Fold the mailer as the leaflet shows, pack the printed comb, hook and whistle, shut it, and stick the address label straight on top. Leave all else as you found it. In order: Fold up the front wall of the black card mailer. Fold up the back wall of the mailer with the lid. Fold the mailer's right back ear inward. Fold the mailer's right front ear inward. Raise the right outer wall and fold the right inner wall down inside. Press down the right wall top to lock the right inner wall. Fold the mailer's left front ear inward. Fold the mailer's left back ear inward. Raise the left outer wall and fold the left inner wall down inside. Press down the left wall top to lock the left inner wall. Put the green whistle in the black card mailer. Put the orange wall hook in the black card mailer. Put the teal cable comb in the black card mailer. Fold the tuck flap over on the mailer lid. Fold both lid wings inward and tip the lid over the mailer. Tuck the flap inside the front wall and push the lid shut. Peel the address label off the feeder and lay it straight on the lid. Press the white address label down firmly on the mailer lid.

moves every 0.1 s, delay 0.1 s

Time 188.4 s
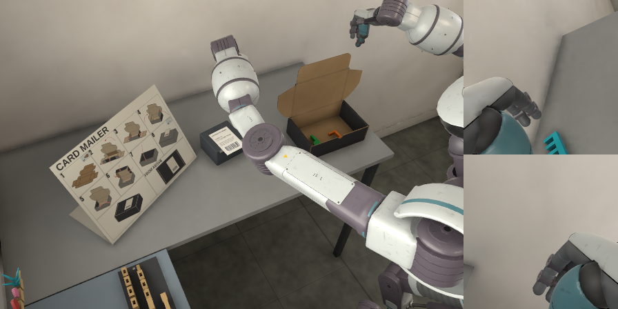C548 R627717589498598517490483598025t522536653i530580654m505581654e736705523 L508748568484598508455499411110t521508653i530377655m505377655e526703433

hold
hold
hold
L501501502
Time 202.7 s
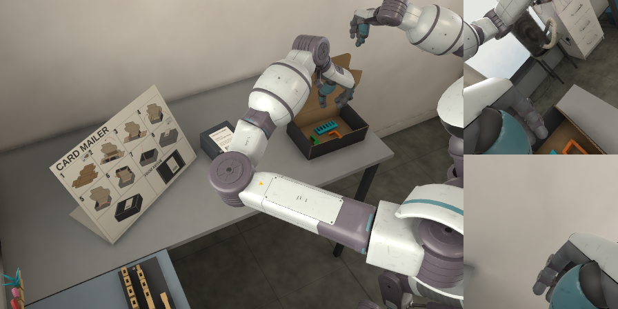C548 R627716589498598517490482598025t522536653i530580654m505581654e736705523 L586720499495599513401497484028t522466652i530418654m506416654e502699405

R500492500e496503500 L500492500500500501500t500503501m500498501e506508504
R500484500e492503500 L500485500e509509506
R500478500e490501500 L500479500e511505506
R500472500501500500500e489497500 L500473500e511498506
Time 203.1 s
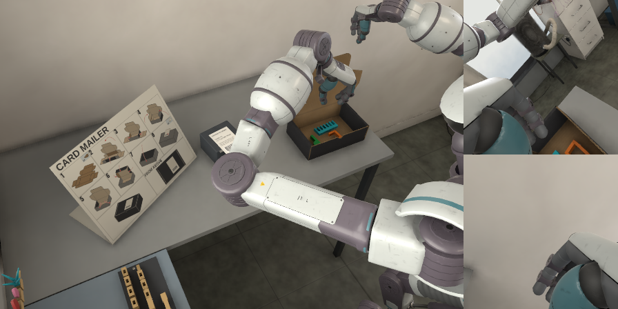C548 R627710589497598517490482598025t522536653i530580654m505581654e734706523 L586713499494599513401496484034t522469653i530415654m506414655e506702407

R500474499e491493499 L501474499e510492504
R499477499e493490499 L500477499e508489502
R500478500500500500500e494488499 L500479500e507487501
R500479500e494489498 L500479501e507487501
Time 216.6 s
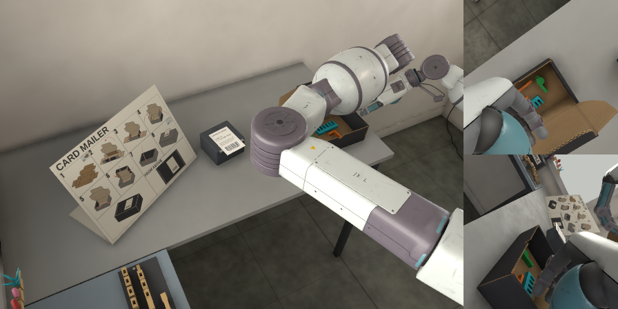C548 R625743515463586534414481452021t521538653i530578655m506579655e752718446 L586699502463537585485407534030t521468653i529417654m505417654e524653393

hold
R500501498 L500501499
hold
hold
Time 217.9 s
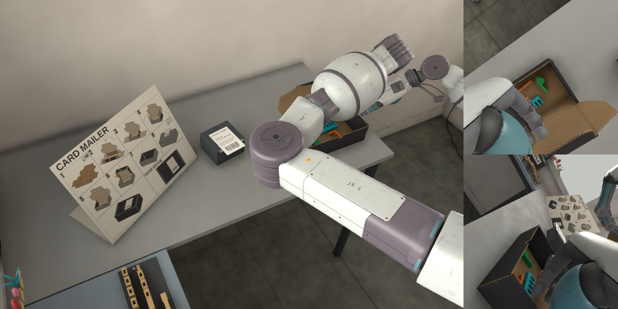C548 R625743515463586534414482452021t521538653i530578655m506579655e753718446 L586699502464538585485407535030t521468653i530417654m505417654e526668393

L500500500e507528500
Le504516500
hold
hold
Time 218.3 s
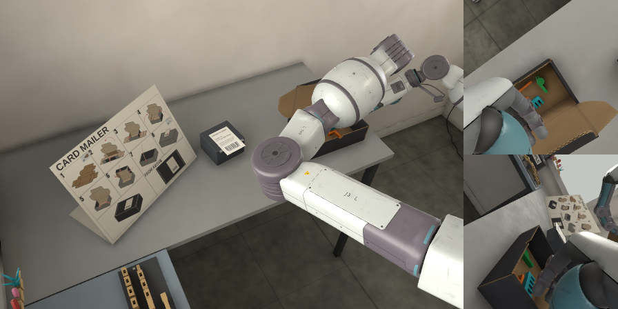C548 R625743515463586534414481452021t521538653i530578655m506579655e753718446 L586699502463538585485407534030t521468653i530417654m505417654e528676393

hold
hold
R512489510508491500500t500497501i500503500m500503500 L482505486503493485500t500503500i500497500m500497500
R523478520515483500500t500498501i500502500m500502500 L463511472506486471500t500502500i500498500m500498500
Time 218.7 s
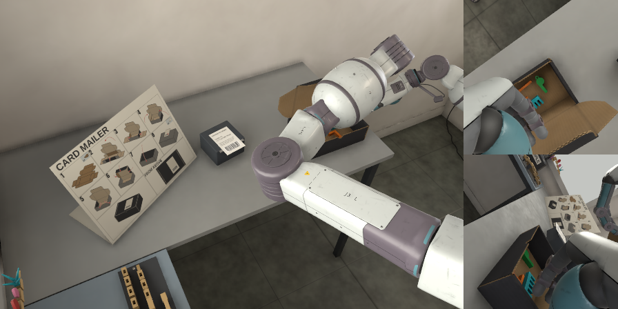C548 R627741517461585536417483447022t521537653i530579655m506579655e754717446 L584699500463539584477408532031t521468653i529416654m505416654e525678390

R524474524518480502500t500495500i500505500m500504500 L448516467508483465500t500505500i500495500m500495500
R518479523517480504500t500493500i500507500m500507500 L446521472508483465500t500507500i500493500m500493500
R510486526516481508500t500490500i500510500m500510500 L444531484506485469500t500508500i500492500m500492500
R502493528515481512500t500489500i500510500m500511500 L445539497504488474500t500501500i500499500m501499500
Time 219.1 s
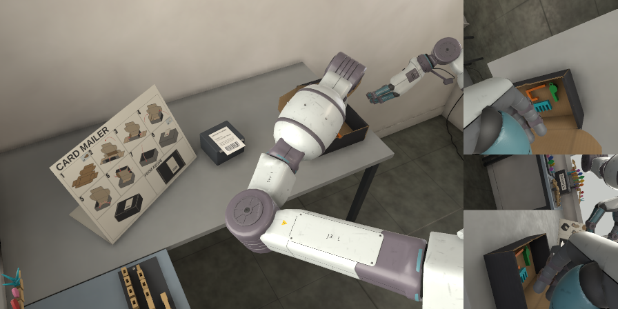C548 R634731527445571543436496424037t521529654i530587655m506587655e754713449 L562709489465550579430430513046t521475653i530409654m505409654e511693362

R496499528513481515500t500491500i500508500m500508500 L449541508503496473500t501501500i500499500m501499500
R493500528512482516500 L455536514505506470500t501503500i500497500m500497500
R491500527512483516500 L464528517508514469500
R491499524512484515500 L473521519510519470500t500503500
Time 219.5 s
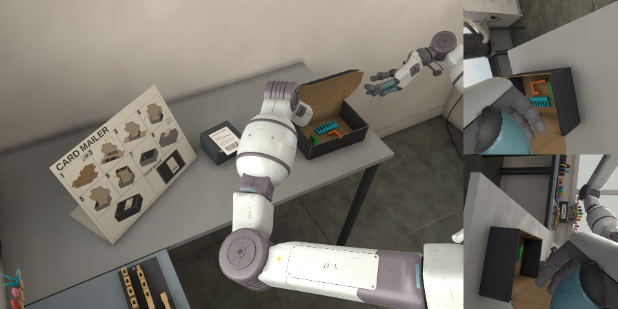C548 R631730538420548535459500409054t521521654i530595655m506595655e741717452 L545724495492556583408464516052t522478653i530406654m506406654e511705349

R494500516508490510500 L482516520510521473500
L487515520510520476500
L491512517509516481500
L496507510505508489500
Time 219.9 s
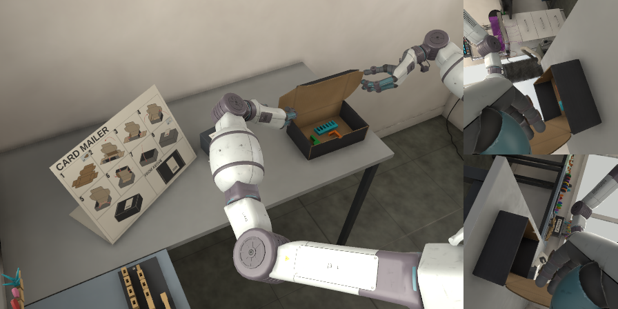C548 R629729542413538531468503405054t521521654i530595655m506595655e734716455 L540729503535540585408495540054t522479653i530405654m506405654e521713362

hold
R500499499
L500500499500500501500
hold
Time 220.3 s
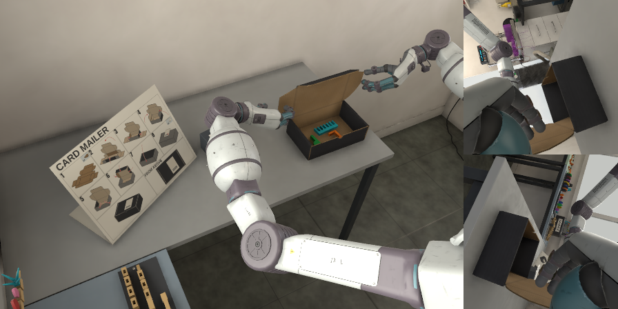C548 R629729542413538531468503405054t521521654i530595655m506595655e734716454 L540729504537538585409497542054t522479653i530405654m506405654e523713364

hold
L500500500
hold
L500499499
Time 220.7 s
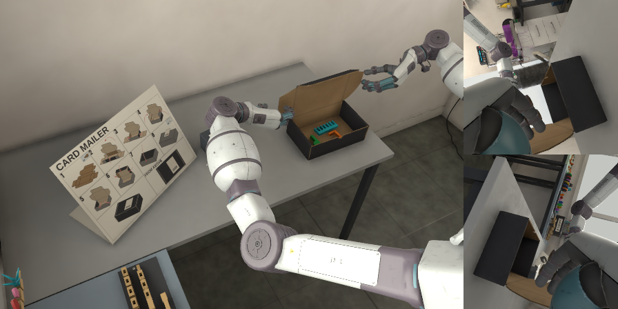C548 R629729542413538531467503406054t521521654i530595655m506595655e734716455 L540729504537538585409497542054t522479653i530405654m506405654e523713364

L500499500
hold
hold
hold
R490501497 L508500505
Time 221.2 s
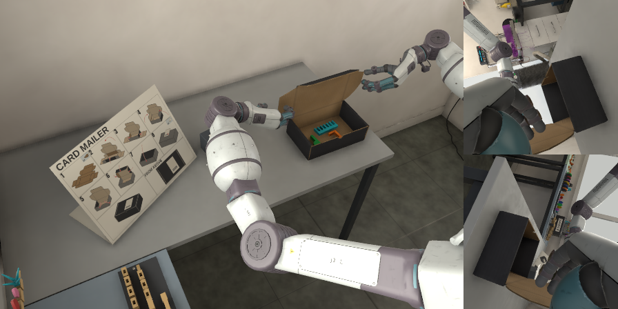C548 R629729542413538531467503406054t521521654i530595655m506595655e734716454 L540729504537538585409497542054t522479653i530405654m506405654e523713364

R480501494500499500500 L516500510500501500500
R475502492t500501500e489501502 L519500513
R476502492500501500500t500503500i500497500m500498500 L518500513500499500500t500498500i500501500m500502500
R476502490501508500500t501505499i499497499m500499499 L521501512500492500500m500501500
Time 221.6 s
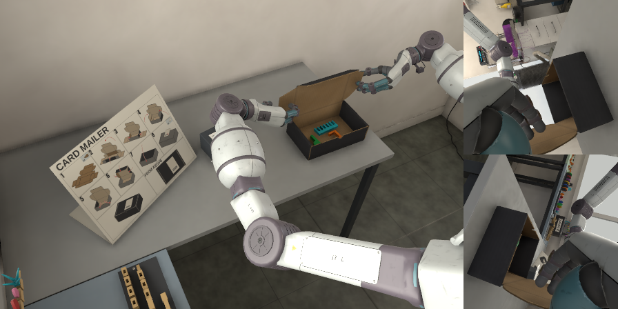C548 R621730540413539531468503405054t521521654i530595655m506595655e730717455 L546729508538538584409497542054t522479653i530405654m506405654e526713368

R477501487501515500500t501508499i499495499m500498499 L524501508500484501500t500491499i500505499m500502499
R485500486501520500500t500502500i500498500m500497500 L520499502500480501500t500497500i500502500m500502500e494517469
R492498487501522500500t500502500i500498500m500499500 L514497497501478500500t499500500m500501500e491513466
R496500488500523501500t500505499i500496499m500498500 L511499495501477500500t500496500i500503500m500502500
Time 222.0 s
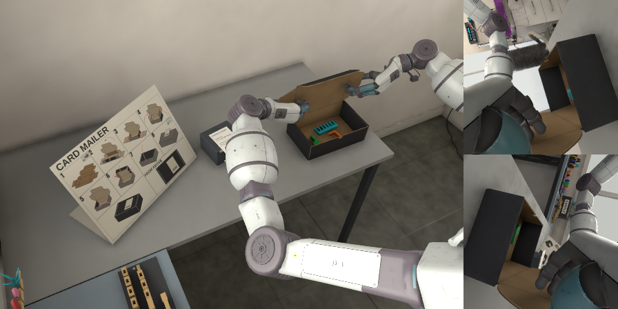C548 R614730536423539550447505415045t522526653i530590655m506592654e738725447 L554729511517539590402496521046t522474653i530408654m506407654e524719357

R496500489500523501500t500499500i500501500m500499500 L511500495501477500500t501488498i500507499m500503499
R496501489501522501500t499499500 L510500496500478500500t501483497i500509498m500505499
R496500490501522501500i500501501 L510499496500478500500t501485497i500507499
R497500491501521500500i500497500m500497500 L510499496501480500500t501481495i500510498m500506499
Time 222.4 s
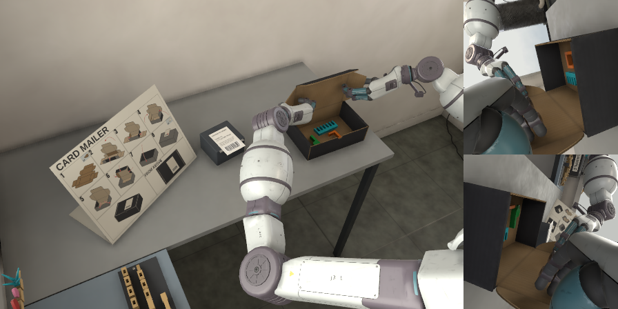C548 R613730533443539572423504437048t522523653i530591654m506591654e746728440 L556730509487539591401496488032t523466651i529416653m506411653e521721348

R497500491501519500500t501511499i500494499m500498500e506507491 L509500495501481500500t501487497i500507499
R497499491501519500500t502523496i500487497m500494499 L510500496501481500500t500490498i500507499m500507499e528535498
R496500490501520500500t503532492i500483495m500492498 L510499496500480500500t499499501i500501500m500504500e545547503
R496500490500519501500 L509500497500481500500t499503502i500498501m500503501e548545506
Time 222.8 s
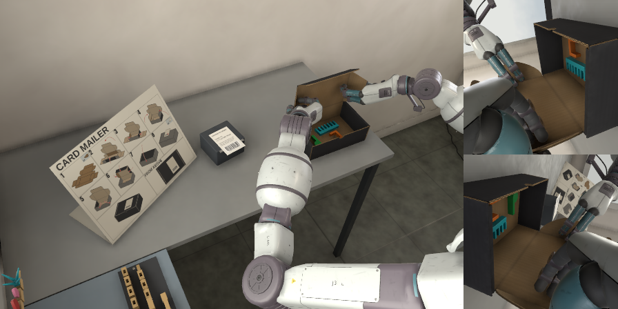C548 R613730530465538586408505461026t522537651i530580653m506586653e744735435 L559729507463539584408496461013t523454649i529425652m506418652e531733347

R496499494501514501500t501517495i500490498m500492499 L505500499501485500500t498516504i500491503m500497502e536530505
R496500497501509501500t500505499i500497501 L504501500501491500500t498511503i500495503m500498502e524519504
R496500499501506501500t500501501i500498501 L504501501501494500500t500502501i500497501m500498501e519513504
R496502498500505501500t500504499i500496500m500498500 L504502502501494500500t501489498i500504499m500501500
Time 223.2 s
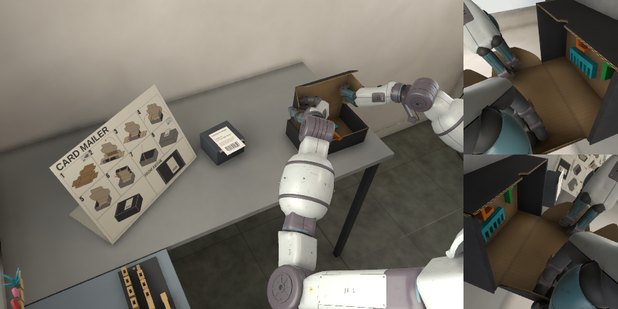C548 R612730528480538591403503477005t523549649i530571651m506577652e735744428 L561729506449538577416497446030t521468653i529418655m506418654e542742348

R495501498500505501500t500503499i500499500 L504501502501494500500t502479495i500510497m500504499
R495501498501505501500t501510497i500495499m500496500 L504502502501495500500t503473491i500515495m500508497
R495501498501505501500t501509497i500496499 L504502503502495500500t503474490i500514495m500508497
R495501498501505501500t502516494i500491497m500495499 L504502503501495500500t502484495i500508498m500505499
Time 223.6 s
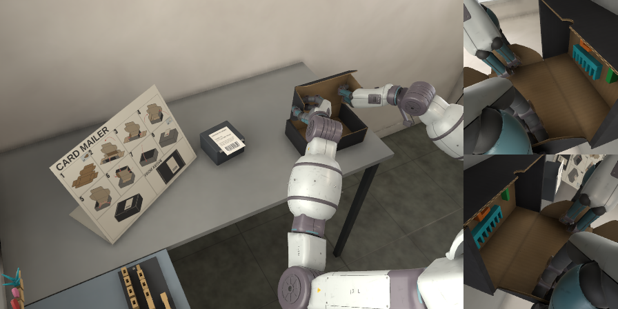C548 R611730527486537592401502484003t523549649i530569652m506574652e729748424 L562730507443537574420498439002t523449649i529430651m506424652e549746350

R495502498500505501500t502518493i500489496m500495498 L505502502501495500500t502484494i500509497m500504499
R495502499500505501500t503520492i499487495m500494498 L505502502501495500500
R495502499500505501500i499486495m500495499 L505503503501495499500t502482493i500513496m500505499
R496502500501505501500t503520492i499485494 L505503503501496499500t502481493
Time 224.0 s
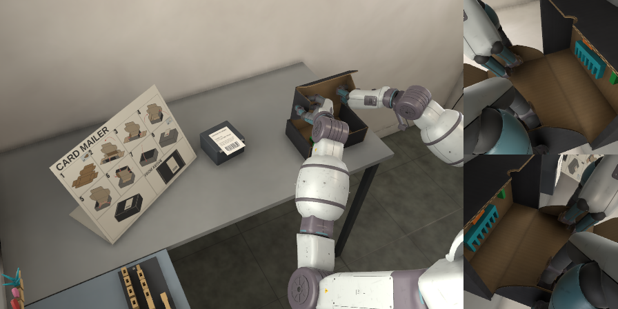C548 R609731527492536593400500491000t523551649i529569652m506570651e723752421 L563730508438536570425500434000t522448649i530429651m506428651e556750351

Ri500484494m500495499 L504503502500498500500t503481492i499514495m501504500
R499502500t503521492i500483494 Lt503479491i499515494m501504499
Ri500483493 Lt503478491i500516494m500504499
Rt503523491i499482493m501494498 Li500516494m500504499
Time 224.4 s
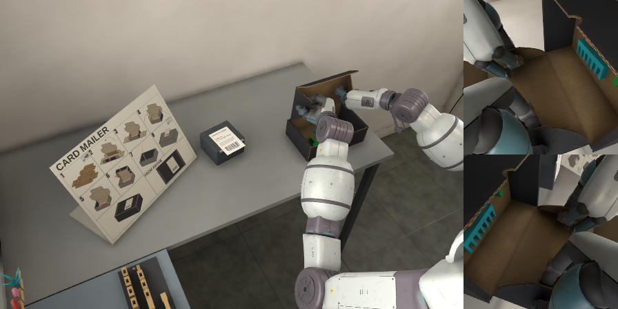C548 R608731526494535593400499494000t523551650i530569653m506569652e721754419 L564730508437536568427501432000t522448650i529430652m506430651e558751352

hold
Lt503477490
Rt504523490i501481492
R500503498501500500500 L502504498501500501500
R500506490504500502500 L503507490504500502500
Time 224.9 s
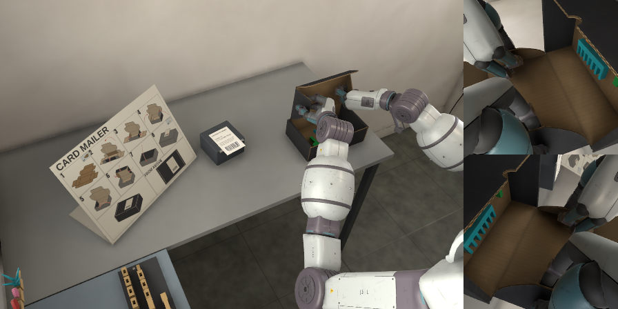C548 R608731526494535593400499494000t522551650i529569654m506569653e721754418 L564730508436536569427501432000t522448650i529430653m506431652e558751351

R502510482507500503500 L505511482507500504500
R504514479509500504500 L507515480509500505500
R505517480511500505500i499480491m500497499 L508517482510500505500
R505520482511500505500 L508520484510500505500t504478490i500518492
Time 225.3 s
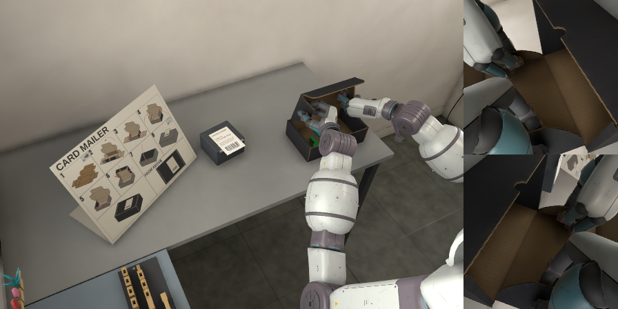C548 R610734520493524597400495494000t523551651i530569654m506567652e724760405 L566733501435524572427505432000t522448650i529430653m506431652e564758339

R504522484509500504500 L508522486509500504500t504477490i500519492m500505498
R504522487506500502500 L507523488506500503500
R502520490503499501500 L505521491
R500513494t504525488m499500500 L504513495500500501500m500502500
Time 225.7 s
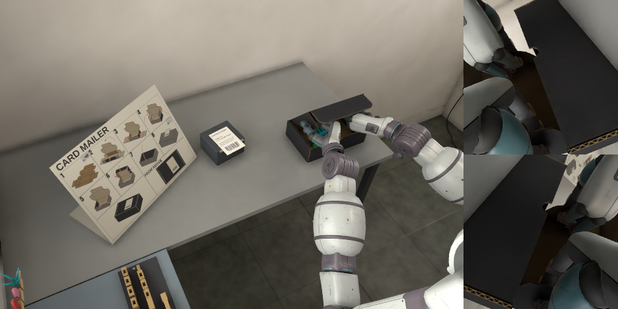C548 R613741514492512599401491494000t523551651i527569654m506566652e727764393 L568740496434512574427510433000t522448651i528430653m506433651e572763329

R499506498500500499500
R498503499 L502504500t504474489
Ri502479490m500501501
R499502499498498499500t502516494i501487495
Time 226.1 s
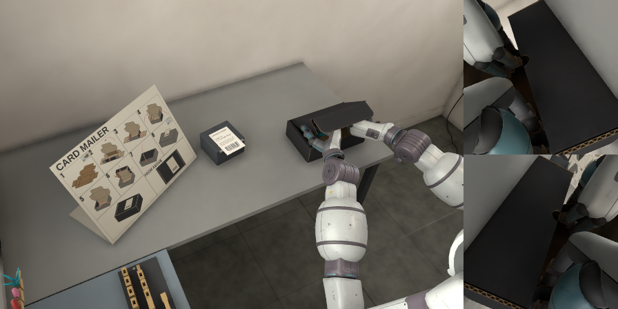C548 R613743513492511599401491493000t523550651i527569654m506566652e727764392 L568742495434511574427510433000t522449651i528430653m506433651e573764328

R501502499498492498500t500503499i499498499m500501500
R504501499498487496500t499500500i498501500 L502503501
R507501499498485495500i499501500
R509500500498485494500t500501499i500501500m500501500
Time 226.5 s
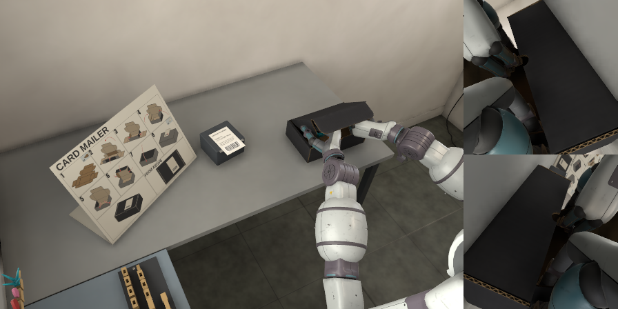C548 R613743513480513597402495480001t522547652i527570654m506567652e745754407 L568742495434511574426510433000t522449651i528430653m506433652e573764328

R509499500498484495500t500501499i500502500m500502500
R512498494498487496500t500498499i500504500m500505500
R517496477498492497500t500491500i501509500m500510501e536473508
R521494462t499488501i501509501m500511502e531494481
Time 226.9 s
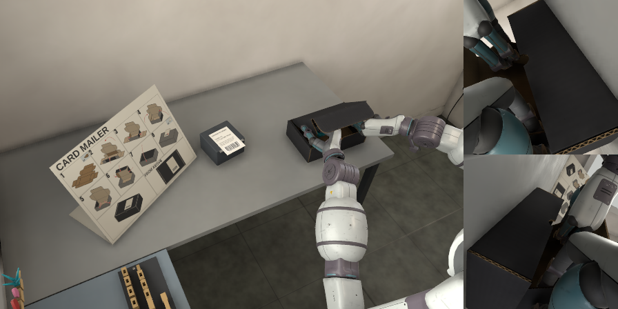C548 R616742510463517591407500462006t522545651i527573654m506570652e764736420 L569742495434511574426510433000t522448651i528430653m506432652e573764328

R527492461t499488501i502506501m500508502e532497473
R535490474t499493501e537488477
R544492494t500499501i501501500m500502501e542473486
R542489508495503502500t500499501i501504500m500504501e535473492
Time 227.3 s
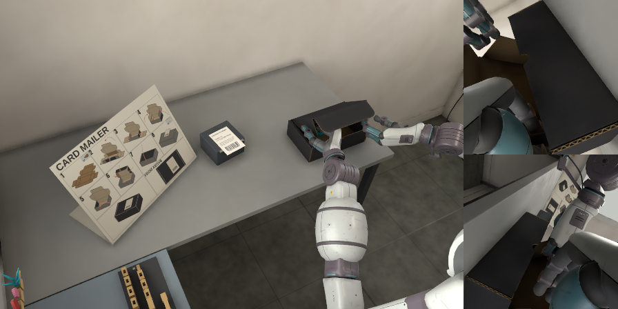C548 R629739496461518590408500460028t521532653i529580655m506580654e779730411 L569742495434511574426510433000t522448651i528430653m506431652e572764328

R527482513483509507500t500496500i501507500m500507500e511495492
R511477512473514511500t500492500i500509500m500510500e487520491
R505474512469517513500t500490500i500510500m500511500e473530492
R505474513468518513500t500490500i500510500m500510500e467530497
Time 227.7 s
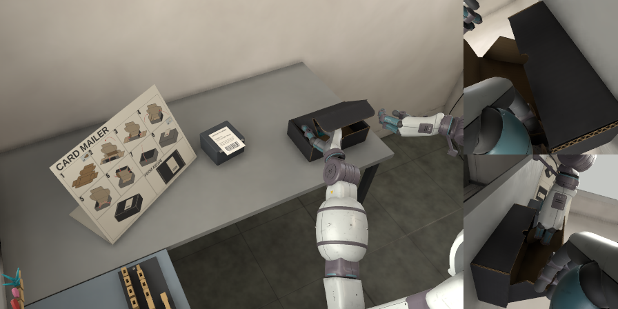C548 R640732500470539587405480476041t521527653i530589655m506589654e778733408 L569742495434511574426509433000t522448651i528430653m506431652e573764328

R506476513468517512500e463527503
R503477512468517512500e459524509
R498479511468517512500e453521514
R491481509468517512500
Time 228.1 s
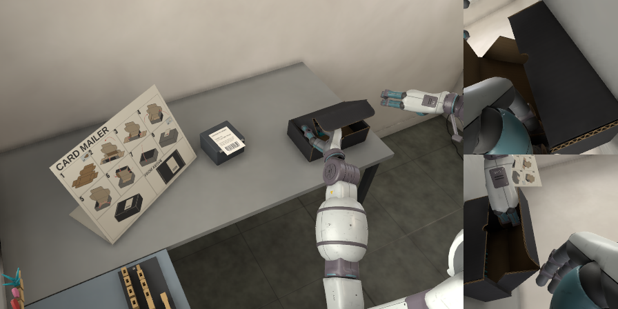C548 R642723504478571567410459514057t521519653i530597655m506597654e761743412 L569742495434511574426509433000t522448651i528430653m506431652e573764328

R483484505468517512500
R477486503469517512500
R474488503469517512500
R473489503468517512500
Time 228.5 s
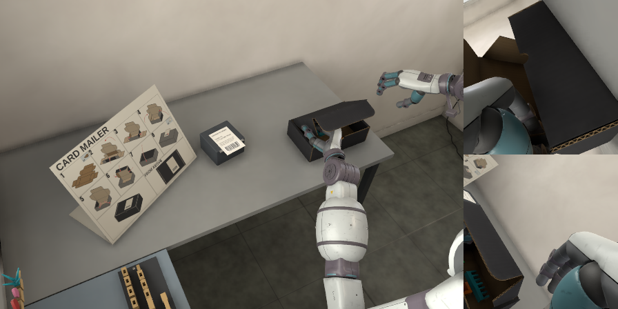C548 R635718505474591533426459554058t521519653i530597655m506597654e737748421 L569742495434511574426509433000t522448651i528430653m506431652e573764328

R474490502468517512500
R472492500469516512500
R466496497470515512500
R459501492476513509500
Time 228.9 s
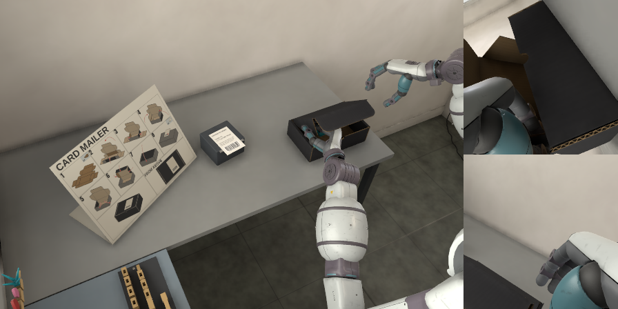C548 R622714503459591497449480584058t521519653i530597655m506597654e713750426 L569742495434511574426509433000t522448651i528430653m506431652e573764328

R453510485487508505500
R458514483
R477510489
hold
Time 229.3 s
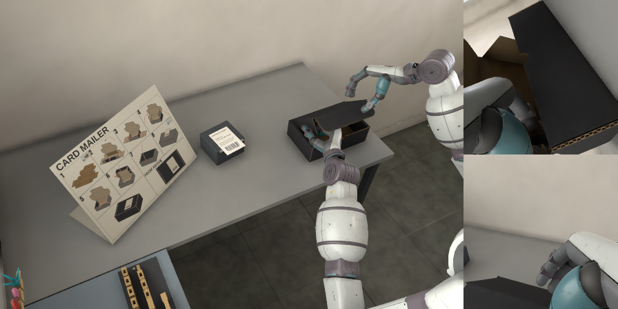C548 R604718497452587485459493591058t521519653i530597655m506597654e700752423 L569742495434511574426510433000t522448651i528430653m506431652e573764328

R501500501
hold
hold
hold
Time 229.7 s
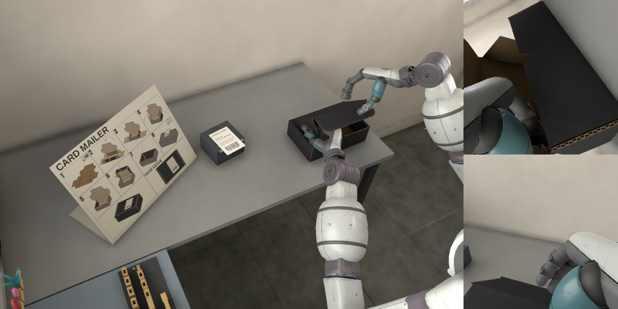C548 R604718497452587486459492591058t521519653i530597655m506597654e700752423 L569742495434511574426509433000t522448651i528430653m506431652e573764328

R500501501
Lt503476488i501520491
hold
hold
R500507501
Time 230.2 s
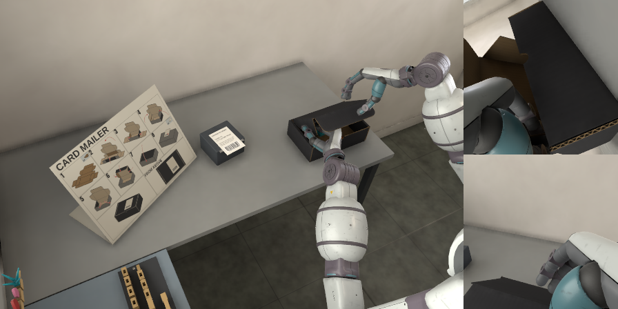C548 R604718497452587486459492591058t521519653i530597655m506597654e700752423 L569742495434511574426509433000t522448651i529430653m506431652e573764328

R501514502501499501500 L500503500499501500500t503481492i500515494m500502499
R502517502502499501500 L499502499498506500500t501493498i500505498m500501500
R501515501502499501500e504508488 L497501496496511501500t500501500i500499500m500499500
R499509500 L494500495495514502500
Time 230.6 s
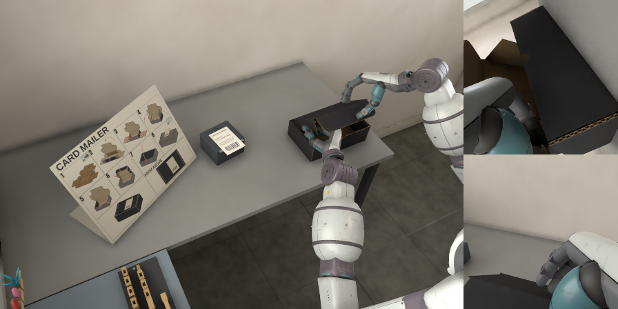C548 R605724498451586487458489590058t521519653i530597655m506597654e702754419 L569742494440512579421507439000t522450652i529430653m506430653e561759327

R499505500 L494499495495515502500i500499500m500499500
L495497495495516501500t500500499i500499500m500499500
L497497491495515501500t500502499i500497500m500497500
L505496476496509500500t500509501i500492501m500493501
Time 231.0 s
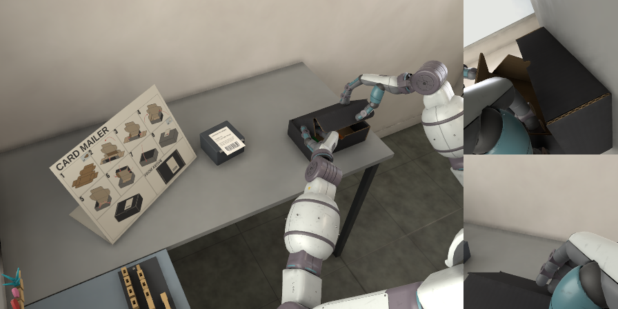C548 R605725498451586487457489590058t522519653i530597655m506597654e702755419 L569741492457515589410501456004t522452651i529428653m506428653e532741326

L514495461t500514501i501491501m500491501
L513493454499502500500t500511502m500493501
L501490455
Rt499500500 L481491461m500499501e485484459
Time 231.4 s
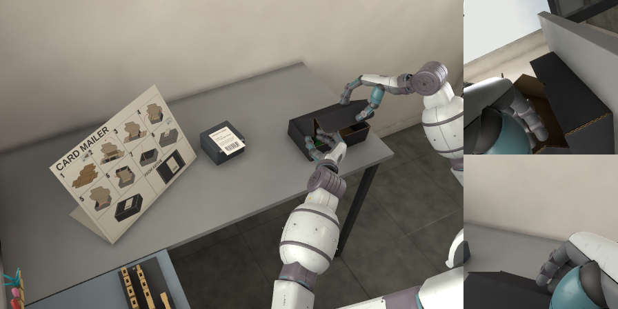C548 R605725498451586487457489590059t522518653i530597655m506598654e702755418 L572738474460517590408500460025t521465653i530419654m506419654e527738311

L467492470499499497500t500497500e481477464
L468490489496495482500t500494500i500504500m500504500
Rt499501500 L476489507493492466500t500495500m500505500
L482490517492490458500t500496500m500505500
